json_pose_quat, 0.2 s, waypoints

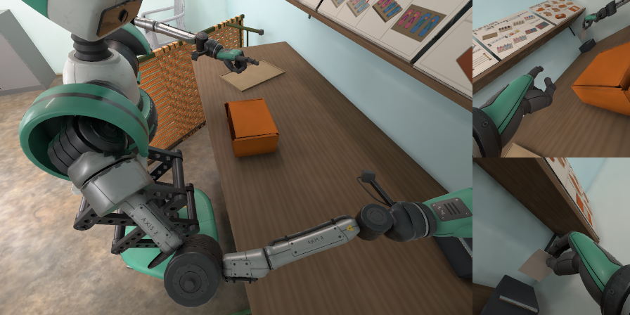R 745 -492 997, 86 -23 -46, 44 -12 89, 0, tips 15 45 123, 23 55 125, 5 55 124, -10 42 59, -22 41 53. L 481 257 931, 42 -37 -83, -62 55 -56, 0, tips 38 -83 86, 27 -143 97, 5 -41 64, -10 -38 58, -21 -37 55. Base. Camera 265 -552 1369, 13 65 -75, 97 -25 -4
{"right": {"position": [0.745, -0.492, 0.997], "rotation": [0.412, 0.678, 0.519, 0.319], "gripper": 0.000, "thumb": [0.015, 0.045, 0.123], "index": [0.023, 0.055, 0.125], "middle": [0.005, 0.055, 0.124], "ring": [-0.010, 0.042, 0.059], "little": [-0.022, 0.041, 0.053]}, "left": {"position": [0.481, 0.257, 0.931], "rotation": [0.118, -0.393, 0.872, -0.267], "gripper": 0.000, "thumb": [0.038, -0.083, 0.086], "index": [0.027, -0.143, 0.097], "middle": [0.005, -0.041, 0.064], "ring": [-0.010, -0.038, 0.058], "little": [-0.021, -0.037, 0.055]}, "base": [0.000, 0.000, 0.000]}

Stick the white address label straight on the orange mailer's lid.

{"right": {"rotation": [0.416, 0.677, 0.517, 0.317], "thumb": [0.020, 0.072, 0.108], "index": [0.020, 0.039, 0.117], "middle": [0.005, 0.041, 0.117], "ring": [-0.010, 0.042, 0.057], "little": [-0.022, 0.041, 0.052]}, "left": {"position": [0.482, 0.257, 0.931], "rotation": [0.119, -0.397, 0.870, -0.266]}, "base": [-0.038, 0.000, 0.000]}
